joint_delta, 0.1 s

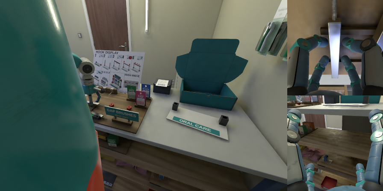R joints -9 -10 9 58 97 -75 2, 301 -62 815, 48 88 5, 62 -30 -73, 126, tips 0 -73 123, 72 0 123, 0 72 123, -72 0 123. L joints -34 76 -3 91 70 -59 79, 147 673 881, -9 11 -99, -10 -99 -10, 36, tips 0 25 124, 25 0 123, 0 -25 123, -25 0 124. Torso joints 607. Base. Head 57 30. Camera 124 76 1226, 47 73 -50, 84 -54 0

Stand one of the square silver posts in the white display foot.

Ri500500500m500500500 L499500501501500500501497t500497500i496500500m500504500r503500500 B500500500 E499500
